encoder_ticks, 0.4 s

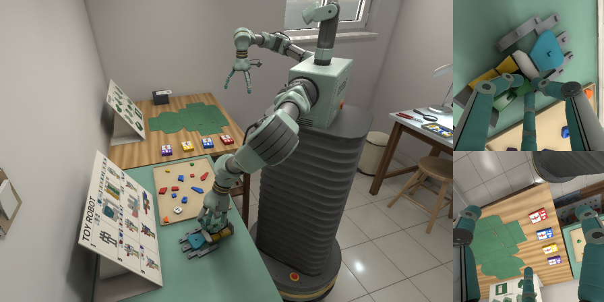R joints 102 29 -82 108 -119 124 128, 441 -101 310, 0 0 -100, 0 100 0, 142, tips 0 -82 147, 71 41 147, -71 41 147. L joints 58 108 -110 131 -163 61 96, 176 566 35, 16 32 -94, 42 84 35, 17, tips 0 14 145, 17 -7 146, -16 -7 146. Torso joints 395. Base. Camera -230 1049 748, 47 -70 -54, -83 -55 -1
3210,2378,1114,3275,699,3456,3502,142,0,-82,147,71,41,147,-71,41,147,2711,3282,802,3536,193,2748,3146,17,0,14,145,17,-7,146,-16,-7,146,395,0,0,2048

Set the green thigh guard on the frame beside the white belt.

3210,2378,1114,3275,699,3456,3502,142,0,-82,147,71,41,147,-71,41,147,2713,3273,790,3529,183,2743,3159,2,0,14,145,11,-7,144,-11,-6,144,395,0,0,2048
